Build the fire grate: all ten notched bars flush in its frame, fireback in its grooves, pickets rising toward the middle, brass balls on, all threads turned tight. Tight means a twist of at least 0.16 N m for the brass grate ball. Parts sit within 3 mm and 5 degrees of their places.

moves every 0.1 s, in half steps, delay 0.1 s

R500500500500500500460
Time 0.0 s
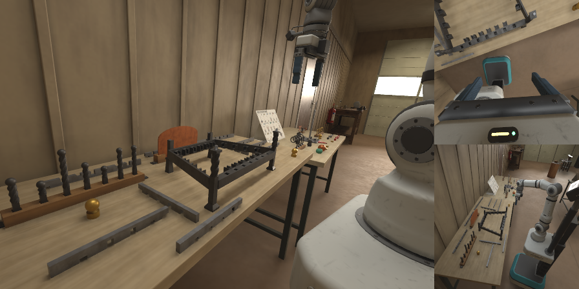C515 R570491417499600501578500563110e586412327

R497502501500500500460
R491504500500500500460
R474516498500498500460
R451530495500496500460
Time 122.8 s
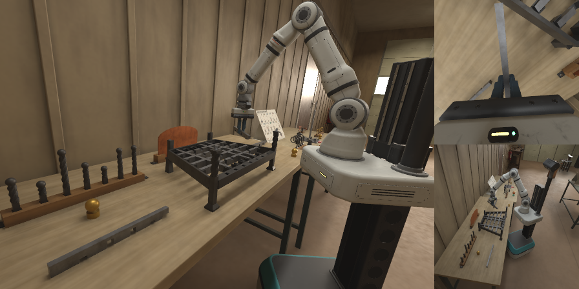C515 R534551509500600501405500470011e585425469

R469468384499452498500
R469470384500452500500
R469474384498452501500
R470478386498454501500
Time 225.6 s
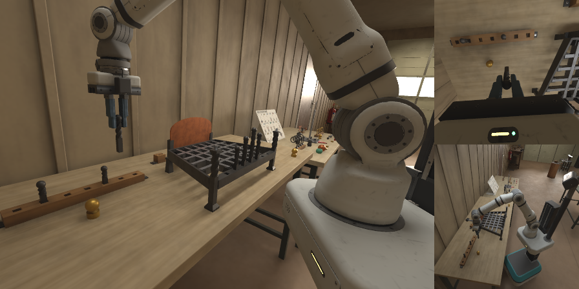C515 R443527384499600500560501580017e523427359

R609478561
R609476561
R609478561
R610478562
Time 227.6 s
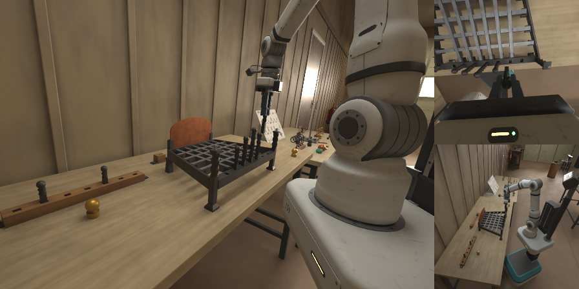C515 R548525442500600500560500580017e568415367

R509592509
R504558505500500500500
R502528501
R500508500
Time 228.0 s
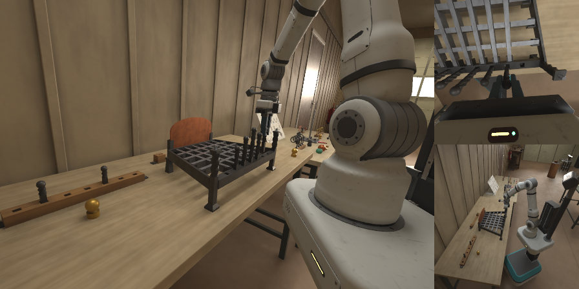C515 R550539443500600500560500580017e566418376

hold
hold
R500500500
R500504500499500502500
R500508500
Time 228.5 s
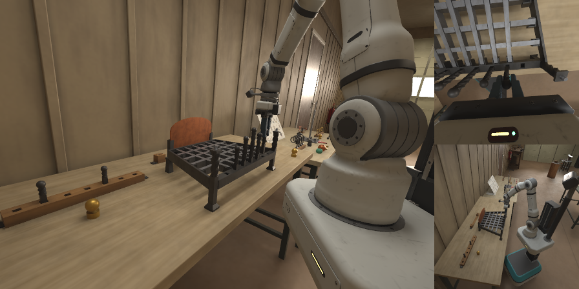C515 R550540443500600500560500580017e566418376

R500510503497500500500
R502510501
R500510500
R500510500
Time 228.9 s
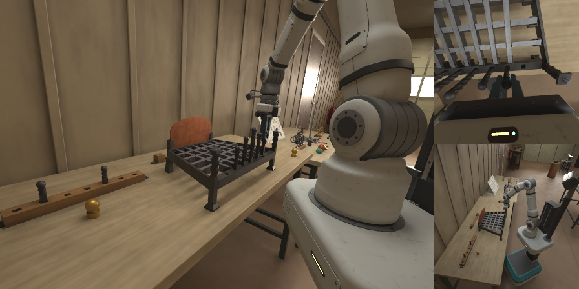C515 R550542443499600499560502580017e566419378

R500510500
R500512500
R500512500
R498512499
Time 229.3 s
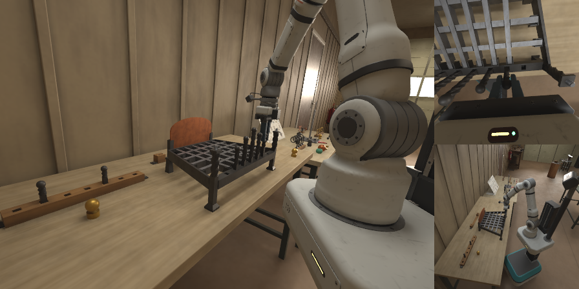C515 R550545443500600499560501580017e565420380

R498510499
R501510498
R501510498
R500510500
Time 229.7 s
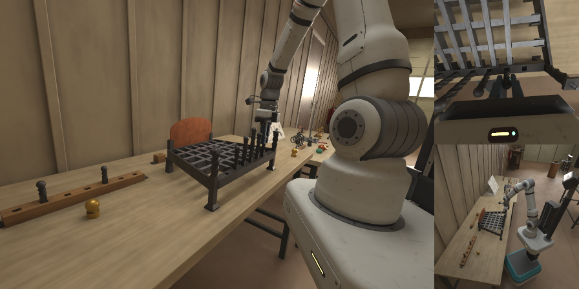C515 R550547443500600499560501580017e565420382

R498510499
R498508499
hold
hold
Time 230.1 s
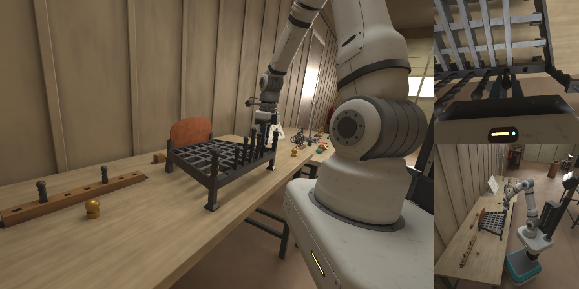C515 R550549443500600499560501580017e564421383

R500502500499500502514
hold
hold
hold
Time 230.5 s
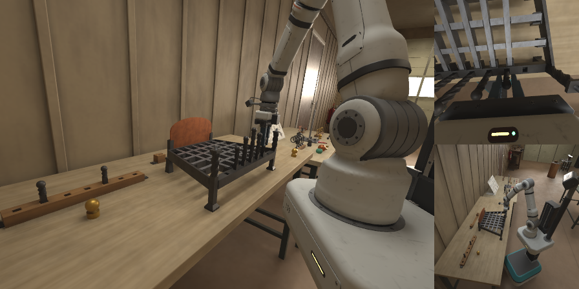C515 R550549443499600499560501580028e565421383

R500500500
hold
hold
R500496500
R500486500
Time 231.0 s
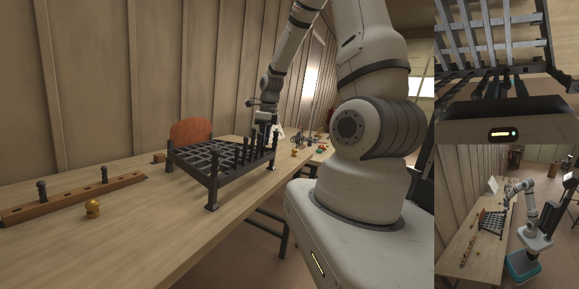C515 R550549443499600499560502580031e565421383

R500464500
R498442499500500500504
R492420497
R480414493
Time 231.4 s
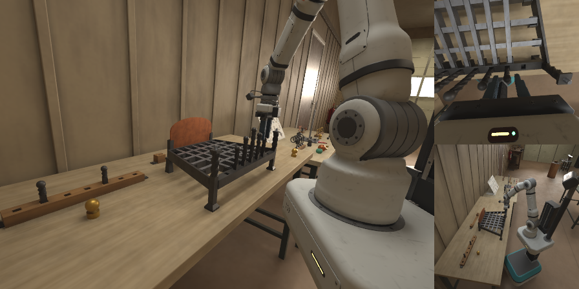C515 R549538443499600499561502580035e566418375

R453434483
R425462474
R402490464
R392508459
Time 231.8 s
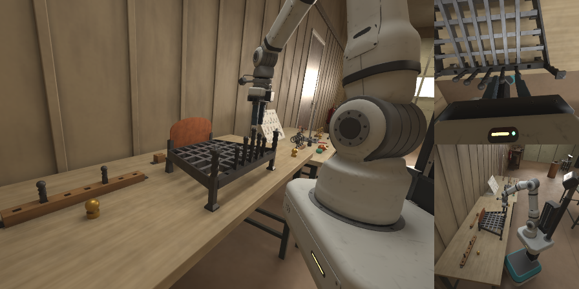C515 R535528437499600499560501580035e564416367

R386522457500500500500
R383526458
R384528456
R386528457
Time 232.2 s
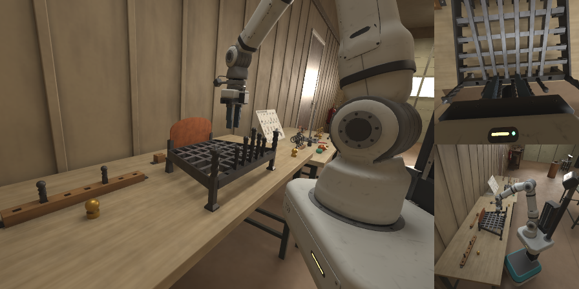C515 R511533428500600499560501580035e554417369

R386528457
R384530456500500500500
R384528456
R383528458
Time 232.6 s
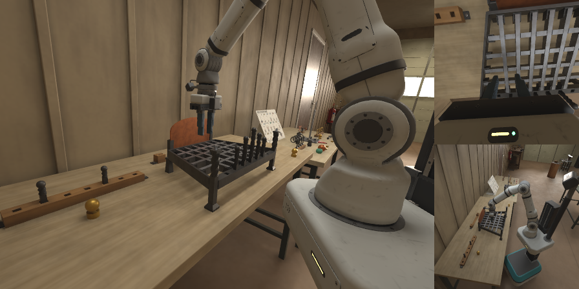C515 R487538419501600499560500580035e541422371

R384528459
R384530459
R384530456
R384528456502500501500
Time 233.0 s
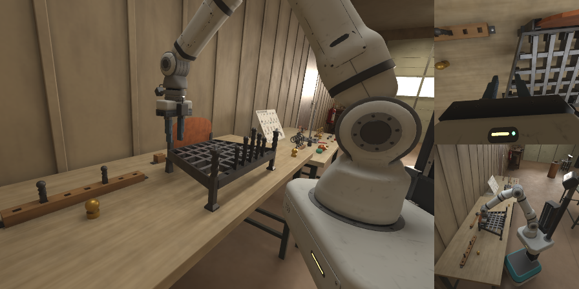C515 R462544410501600499560500580035e525430372

R383528458
R383528458
R384530459
R387532458
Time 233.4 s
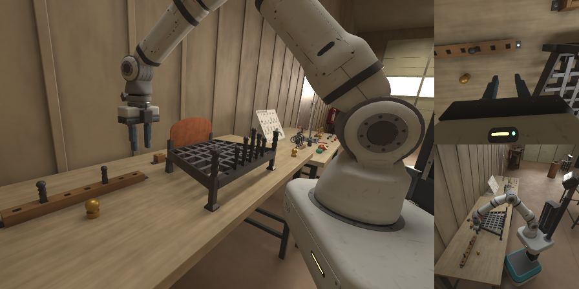C515 R438550401501600500560500580035e509441370

R396538462
R413548470
R445560480
R473564490
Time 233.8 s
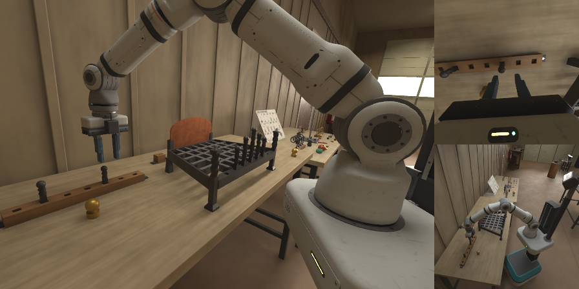C515 R420560394501600500560500580035e496455368

R490556497
R497544500
R500526500
R502512501502500501464
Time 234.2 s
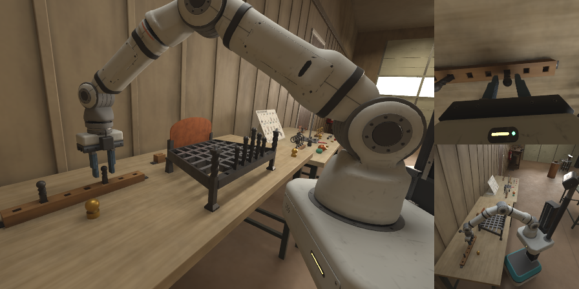C515 R418569394500600500560500580035e493460369

hold
hold
hold
hold
